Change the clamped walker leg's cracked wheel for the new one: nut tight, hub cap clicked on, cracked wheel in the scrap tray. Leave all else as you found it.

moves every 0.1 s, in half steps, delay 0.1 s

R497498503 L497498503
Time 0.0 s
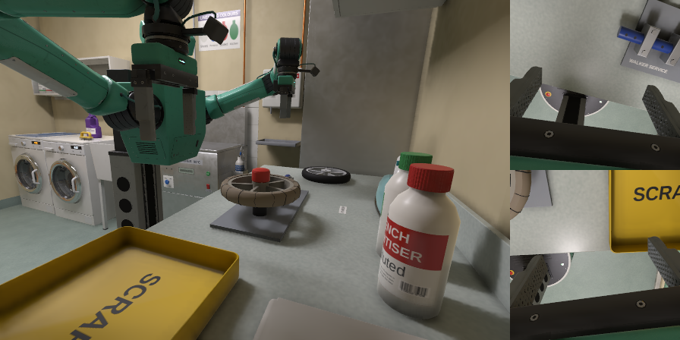C514 R462513350500600500474500404110e370459360 L527506463500600500474500403110e524465555

B500495498
B501483494
B501468490
R496504491 L496500491 B501456486
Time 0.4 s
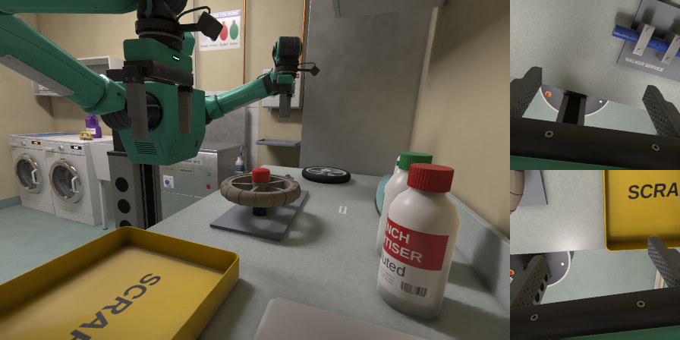C514 R460512347500600500473500404110e368459358 L526506459499600500473500404110e524465551

B501451484
B501452484
B501460487
B500473491
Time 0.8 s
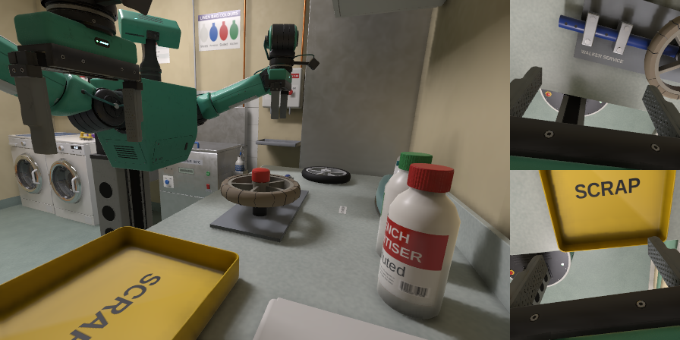C514 R446514321500600501468501405110e356459340 L517506430500600501469501405110e520465526

B500489496
hold
hold
hold
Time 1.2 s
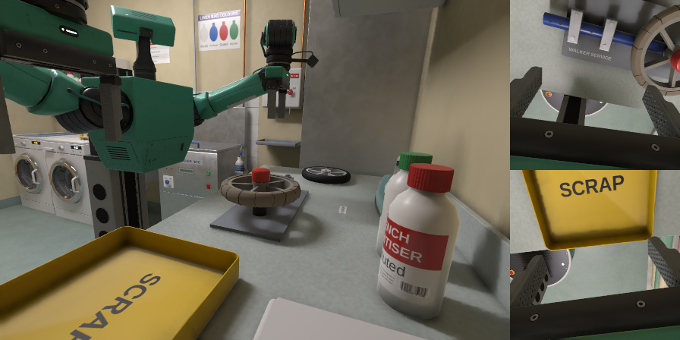C514 R444512319500600500467500406110e352459334 L516506427499600500468500405110e519465518

hold
hold
hold
hold
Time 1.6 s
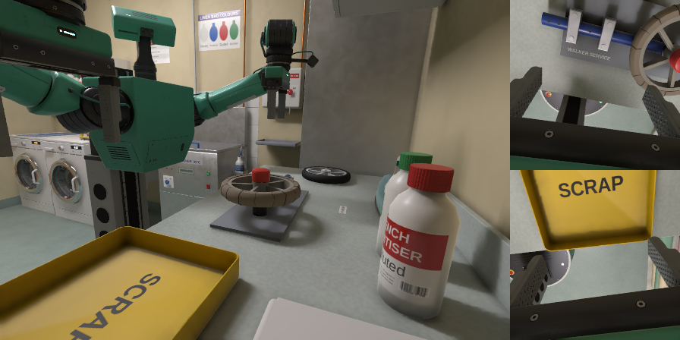C514 R443513317500600501467501406110e351459334 L515506425500600501468501405110e519465517

hold
hold
L488506476
L480514448
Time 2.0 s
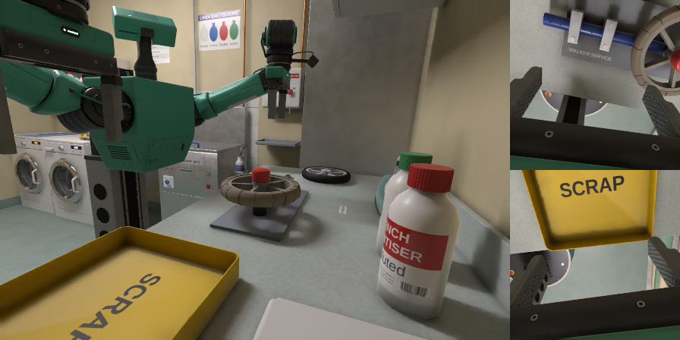C514 R443513318500600500467500406110e352459334 L515506424499600500468500405110e518465515

L471522427
L468528416498500499460
L465532413
L466536415
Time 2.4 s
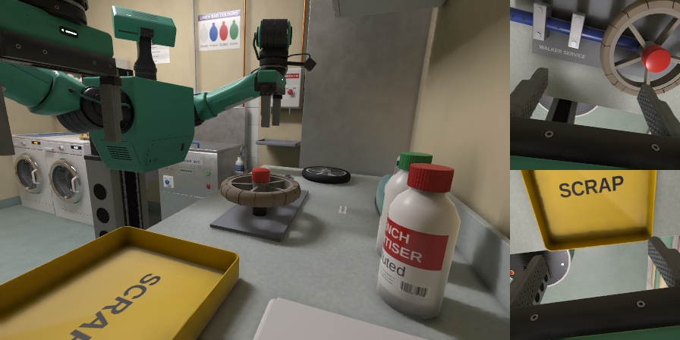C514 R443513317500600501467500406110e352459334 L508513405499600500468500405076e514468498

L470538425
L475538436499500498500
L481534453
L485530464
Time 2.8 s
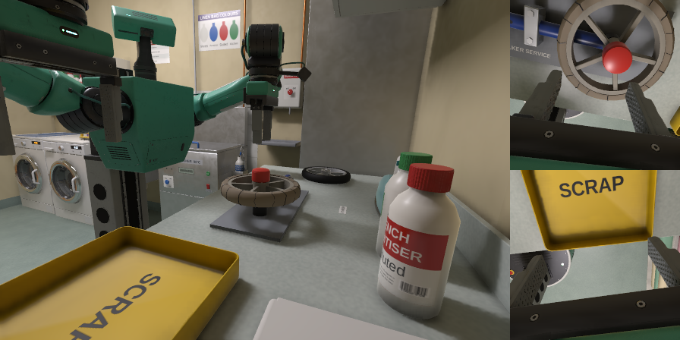C514 R443513317500600501467500406110e352459334 L503521391500600501468501405070e508473484

L490522476
L493516488
L497508497
hold
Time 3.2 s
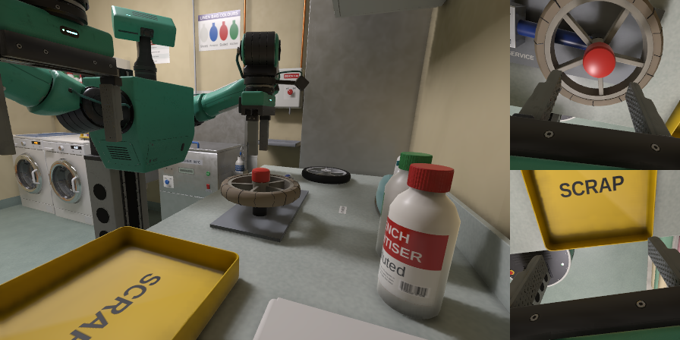C514 R443513317500600501467500406110e352459334 L501525387500600500468500405070e507475480

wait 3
L497496503
hold
L498496506
hold
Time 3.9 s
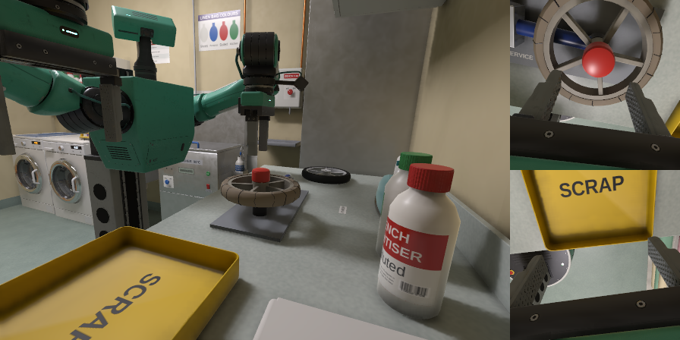C514 R443513317500600501467500406110e352459334 L501525387500600500468500405070e507475480

hold
hold
L503516497500500500490
L509534492
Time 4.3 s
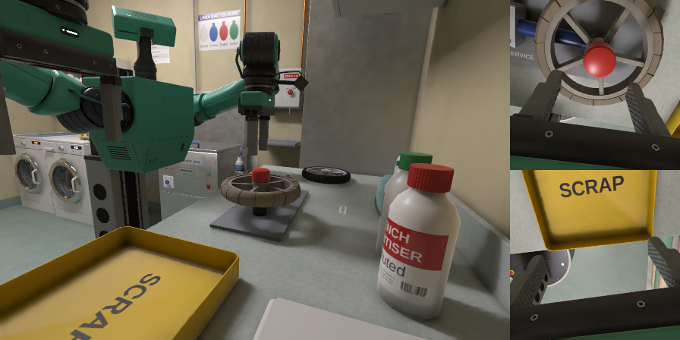C514 R443513317500600501467500406110e352459334 L501525387500600500468500405070e507475480

L508544494e499522489
L505544497e500520492
L500538500
L499530502
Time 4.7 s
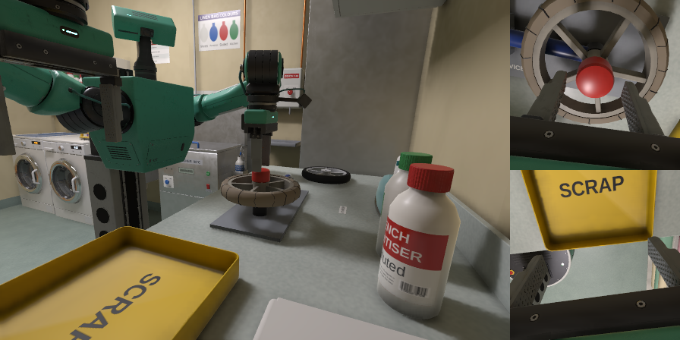C514 R443513317500600501467500406110e352459334 L503536385500600500468500405060e507480479

L499522504
L499516504
hold
L499500502
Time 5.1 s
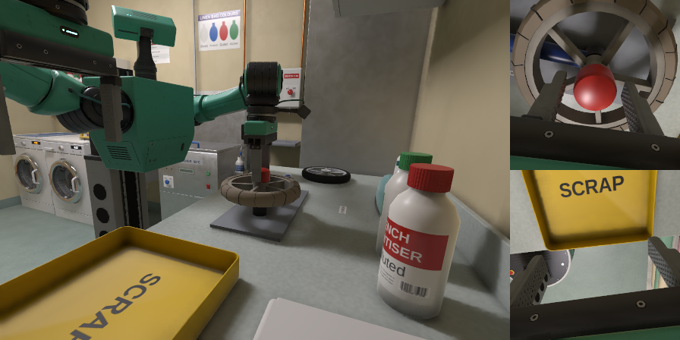C514 R443513317500600501467500406110e352459334 L503540385500600500468500405060e508482479

L498498501500500500460
L497498503500500500460
L499498504500500500460
L499498502500500500490
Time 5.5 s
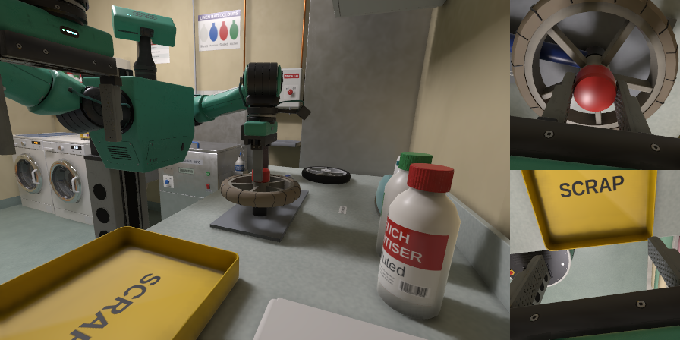C514 R443513317500600501467500406110e352459334 L503540385500600500468500405042e508482479

L499498502498500499490
L499498502498500499490
hold
hold
hold
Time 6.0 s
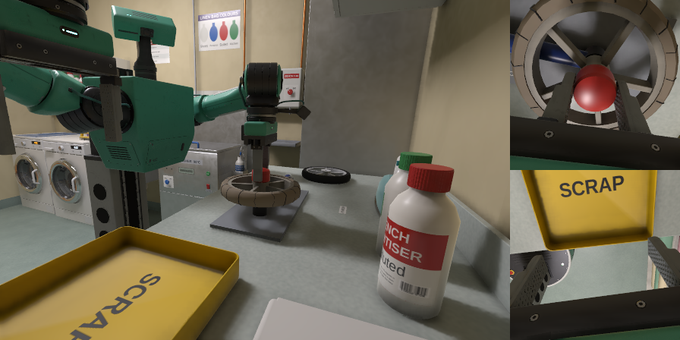C514 R443513317500600501467500406110e352459334 L503540385500600500468500405042e508482479

hold
L499490502
L499484502
L498476501
L497470503
L497472503500500500500
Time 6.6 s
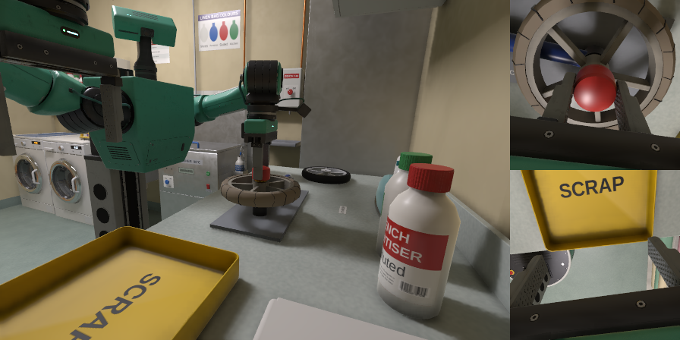C514 R444513317500600501467500406110e352459334 L503538385500600500468500405042e508481479

L499480504
L499478502
L499476502
L497474503
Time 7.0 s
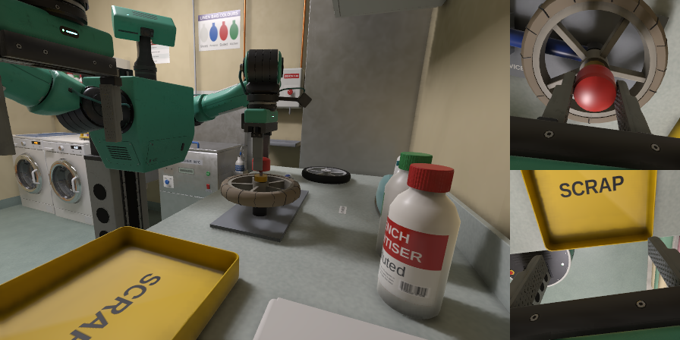C514 R443513317500600501467500406110e352459334 L503533385500600500468500405042e507479479

L497476503
L499484504
L499490504
hold
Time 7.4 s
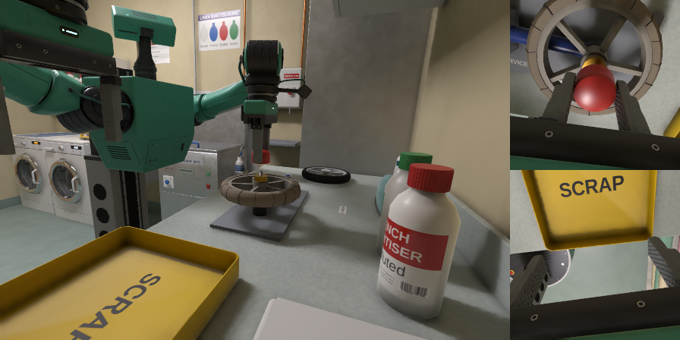C514 R443513317500600501467500406110e352459334 L503529385500600500468500405042e506477479

hold
L499498502
hold
L498498508
L493500529
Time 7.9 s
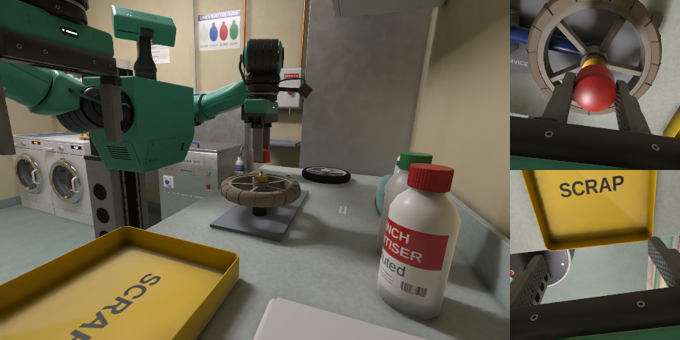C514 R443513317500600501467500406110e352459334 L503529385500600500468500405042e506477479

L489502553
L486504577
L481506592
L479508600
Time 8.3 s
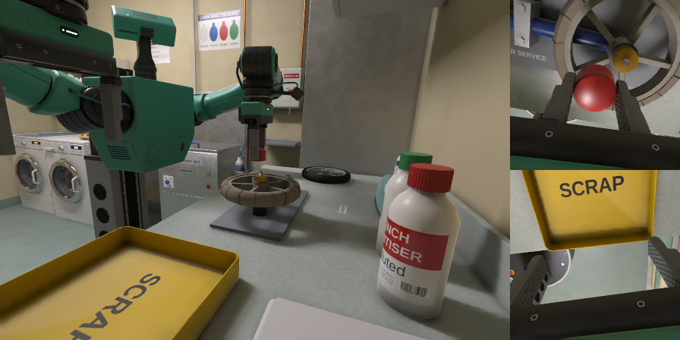C514 R443513317500600501467501406110e352459334 L501530397501600499468500405042e512476488

L478508604e532494584
L478508602e526492583
L480508598
L482508589
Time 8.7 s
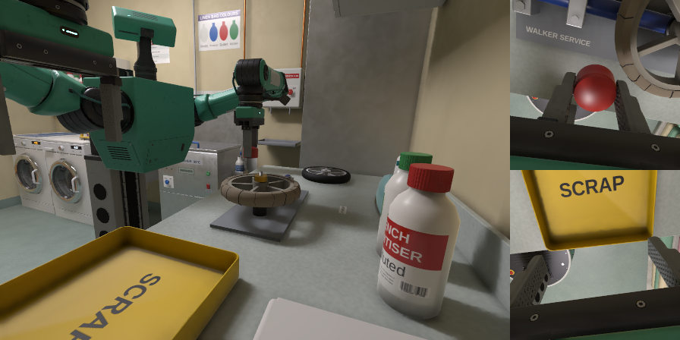C514 R443513317500600501467501406110e352459334 L496532421501600499468500405042e521474512

L484506577
L488504563
L490504549
L491502537
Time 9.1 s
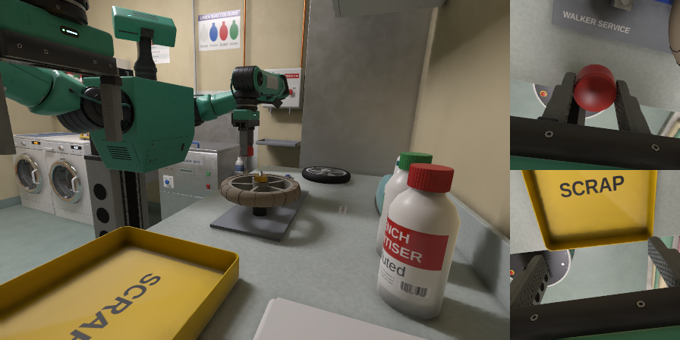C514 R443513317500600501467500406110e352459334 L494533434501600499468500405042e523474522

L493500525502502501500
L498500514
L498500506
hold
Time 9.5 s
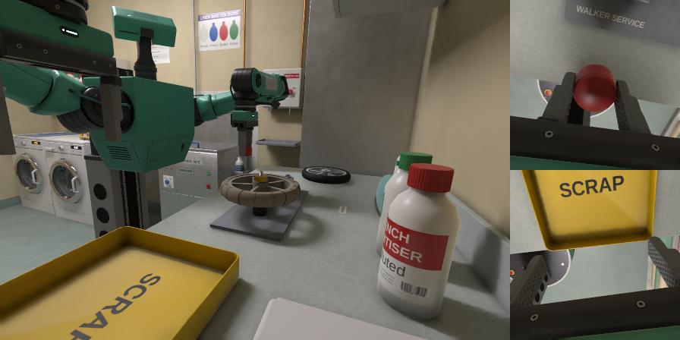C514 R443513317500600501467500406110e352459334 L493534438500600500467500406042e523475526

hold
L499522504
L499550504
L499572502e509536492
L499578502e509538492
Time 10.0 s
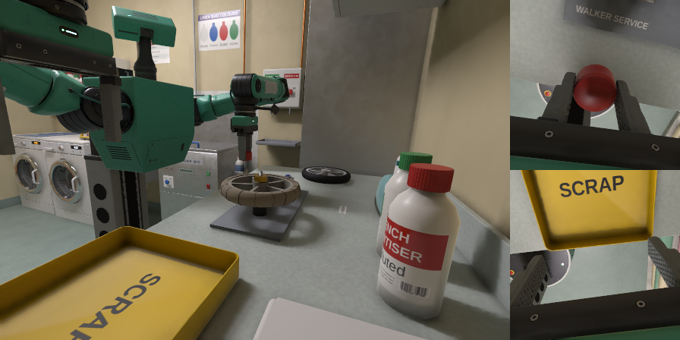C514 R443513317500600501467500406110e352459334 L493541438500600500467501406042e525479525

L499576502e509540496
L499568502e507540492
L499554502e506530495
L499542502
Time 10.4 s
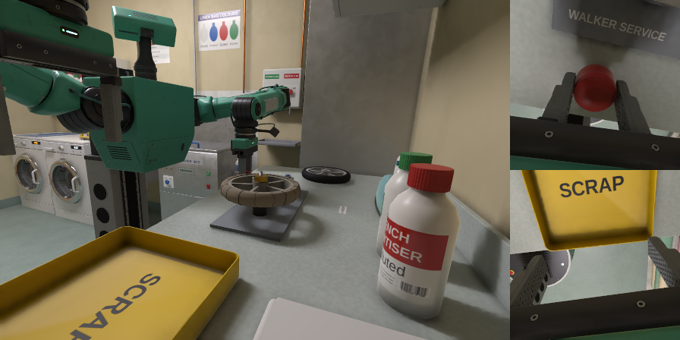C514 R443513317500600501467500406110e352459334 L493558438500600500467501406042e526487524

L499532504
L499520502
L499508502
hold
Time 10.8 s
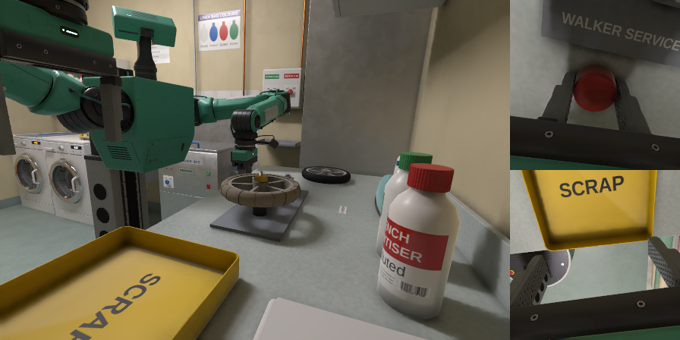C514 R443513317500600501467500406110e352459334 L493564438500600500467500406042e526490523

L499502504
hold
L499498502
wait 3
L499498504500500500518
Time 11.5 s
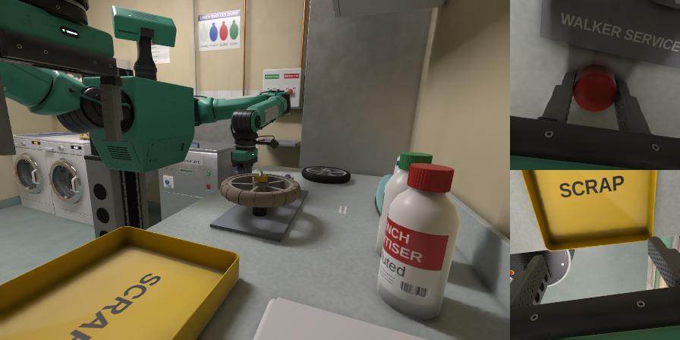C514 R443513317500600501467500406110e352459334 L493564438500600500467500406042e526490523

hold
hold
hold
hold
L498480501
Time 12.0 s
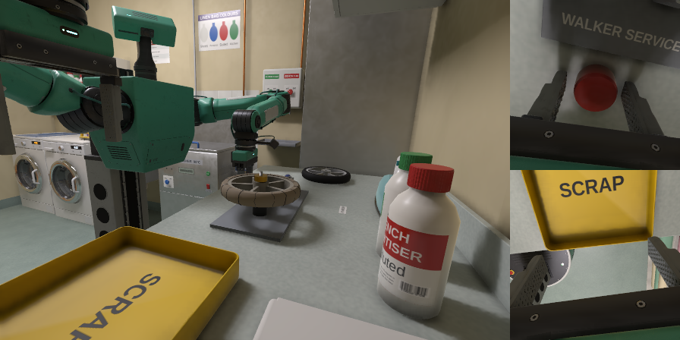C514 R443513317500600501467500406110e352459334 L493564438500600500467501406060e526490523

L498454501
L497428503
L497410503498500499487
L499400498
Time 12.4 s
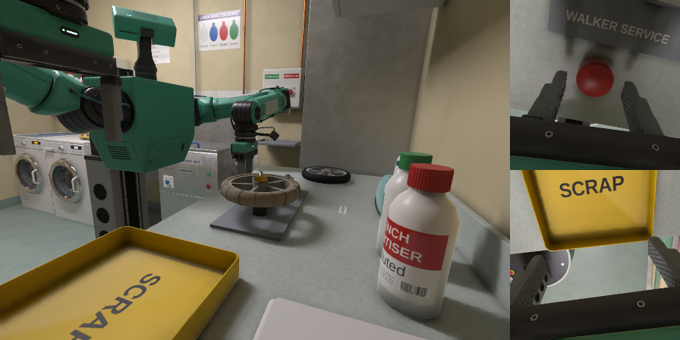C514 R443513317500600501467500406110e352459334 L493555438500600500467500406060e526485524

L501398490e487446496
L505418462
L513446429
L517474407
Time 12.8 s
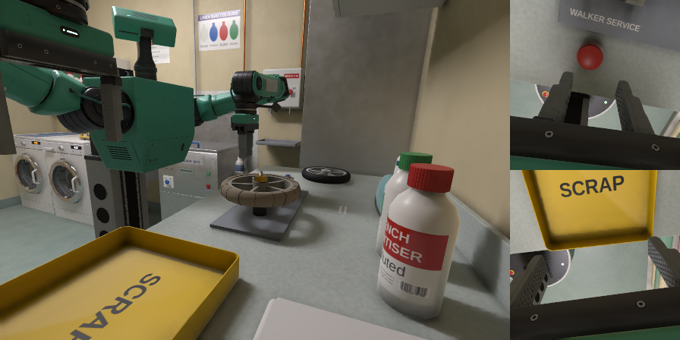C514 R443513318500600500467500406110e352459334 L494534434500600499467500406047e523475523

L519490399
L520498397
L520500397
L518500401
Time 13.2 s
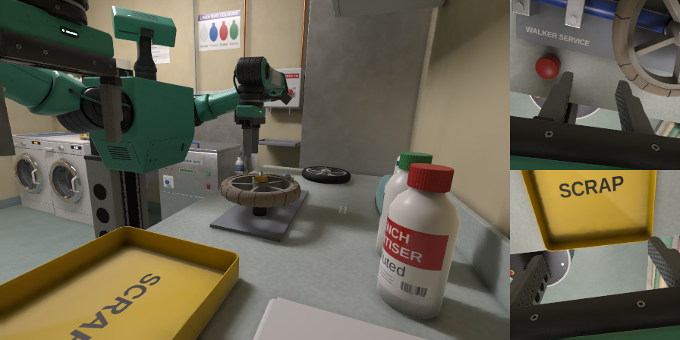C514 R443513317500600501467500406110e352459334 L498531413500600500467500406047e519475504

L517498405e459506407
L516506415
L514516431
L509528457
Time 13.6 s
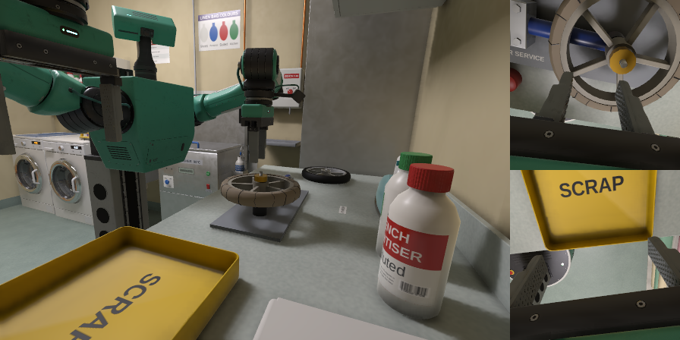C514 R443513317500600501467500406110e352459334 L502532390500600501467501406047e509478481

L506536479
L504534495
L499526502
L497514503
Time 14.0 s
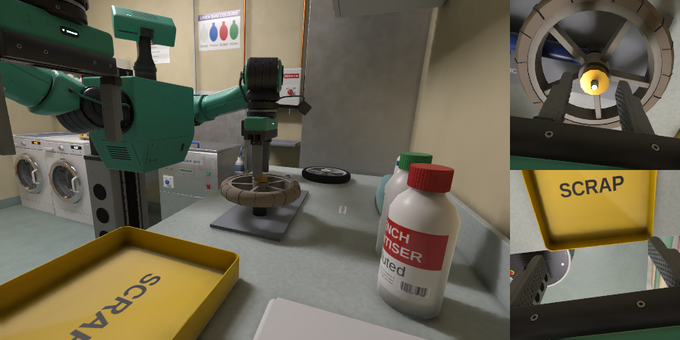C514 R443513318500600501467500406110e352459334 L503539385500600500467500406047e508482479

hold
hold
hold
L499496502500500500460
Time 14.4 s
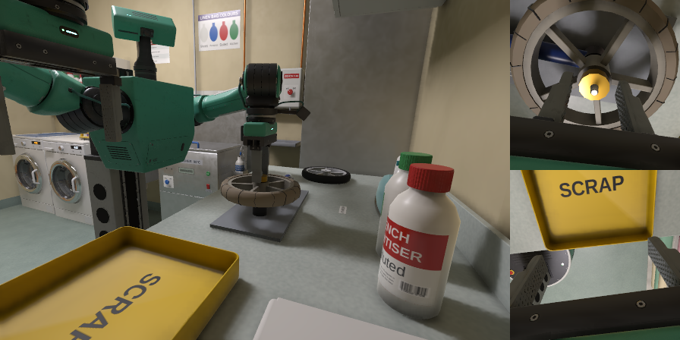C514 R443513317500600501467500406110e352459334 L503541385500600500467500406047e508482479

L499498502500500500460
L499498504500500500463
hold
L499498502498496499500
L499498502498464499500
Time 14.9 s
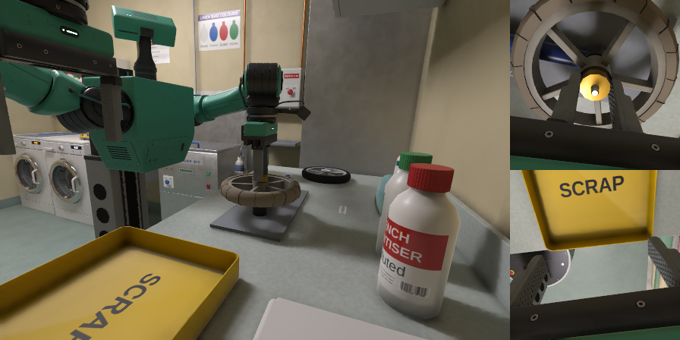C514 R443513317500600501467500406110e352459334 L503540385500600500467500406031e508482479

L499498502500424500500
L499498502499402502500
L497498503498398501500
L497498503498396499500
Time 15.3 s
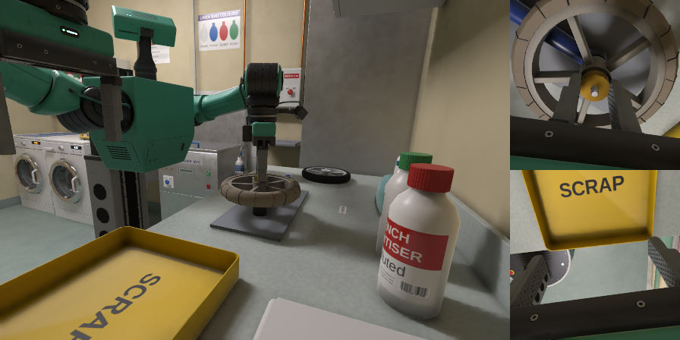C514 R443513317500600501467500406110e352459334 L503540385500600500513500401029e507481479

L498498501498396499500
L498498501498398499500
L498498501498398499500e491482495
L498498501498398499500
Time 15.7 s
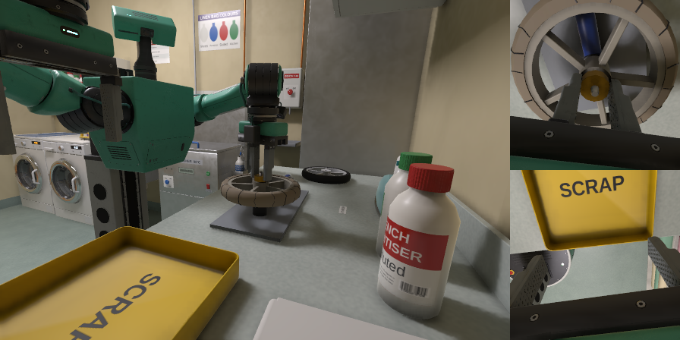C514 R443513318500600501467500406110e352459334 L503540385500600501584500446029e506477478

L498498501498396499500
L499498502498396499500
L499498502498398499500
L499498502498398499500
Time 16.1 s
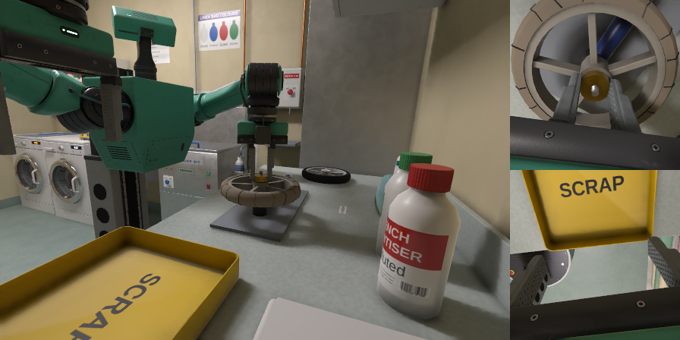C514 R443513317500600501467500406110e352459334 L503540385500600501599500511029e505475478

L499498502498396499500
L499498502498396499500
L499498502498398499500
L501498502498398499500
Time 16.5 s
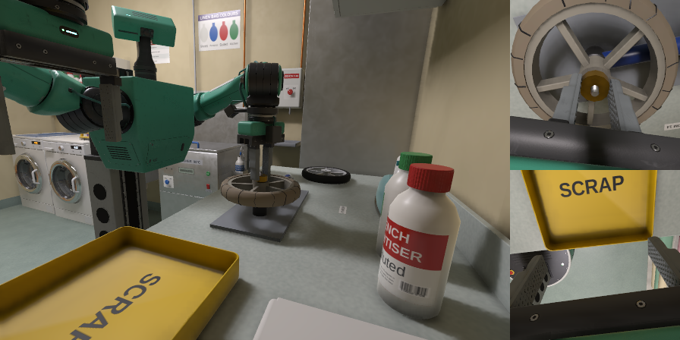C514 R443513317500600501467500406110e352459334 L503540385500600500555500583029e503470478

L501498502498396499500e484478491
L501498502498396499500
L501498502498398499500
L501500502498398499500
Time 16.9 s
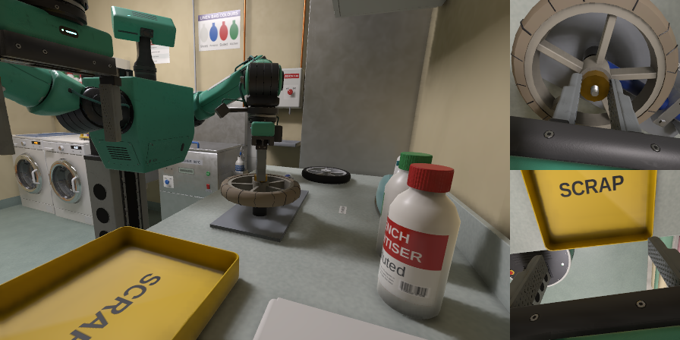C514 R443513317500600501467500406110e352459334 L503540385500600500490500600029e501466477

L501500502499396498500
L501500504501396498500
L501500504500400500500
L501500504500432500500
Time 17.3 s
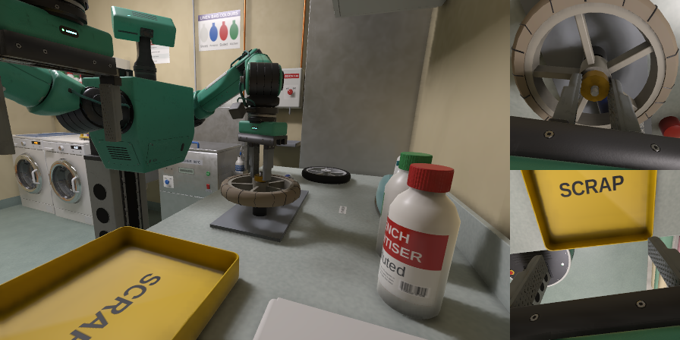C514 R443513317500600501467500406110e352459334 L503540385500600500418500557029e496460476

hold
hold
L501500504501500498500
hold
hold
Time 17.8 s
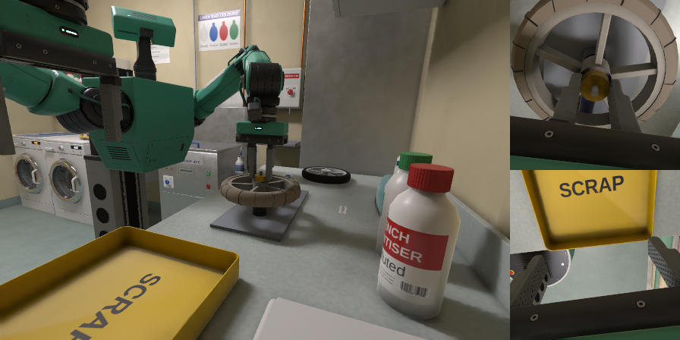C514 R443513317500600501467500406110e352459334 L503540385500600500408500538029e495459475

L499498504500500500500
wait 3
L499498504500502500512
hold
L501500504500512500500
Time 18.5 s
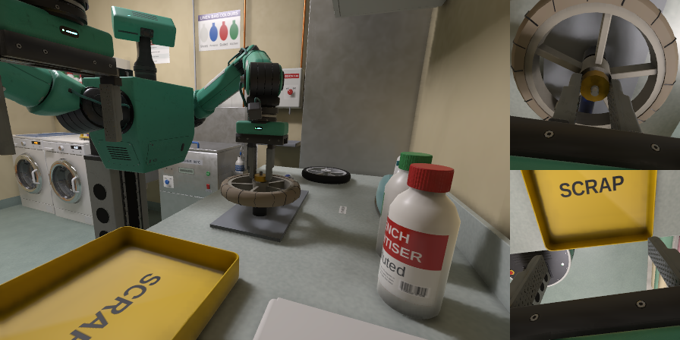C514 R443513317500600501467500406110e352459334 L503540385500600500408500538041e496460476

L501500504501548498500
L499498504501584498500
L497498503500600500500
L498498501500602500500
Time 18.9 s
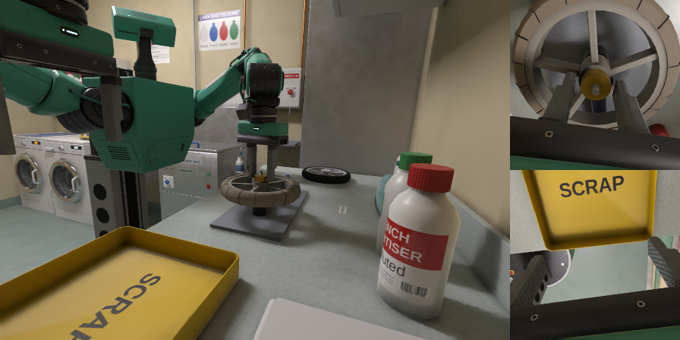C514 R443513317500600501467500406110e352459334 L503540385500600500426500567041e497462476

L499498502500602500500
L499498504500602500500
L497498503500602500500
L497498503500604500500
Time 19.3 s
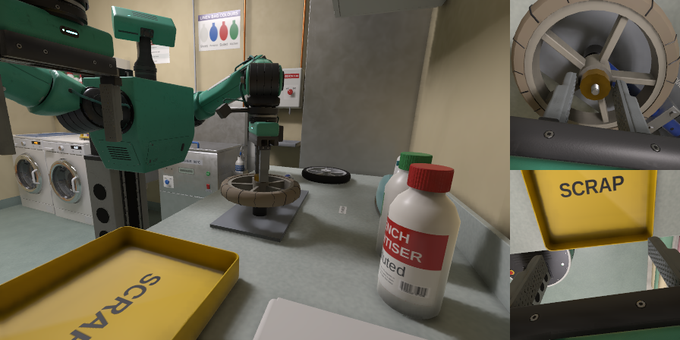C514 R443513317500600501467500406110e352459334 L503540385500600500493500600041e501467478

L499498502500604500500
L499498502501602498500
L498498501500602500500e503516497
L497498503500604500500
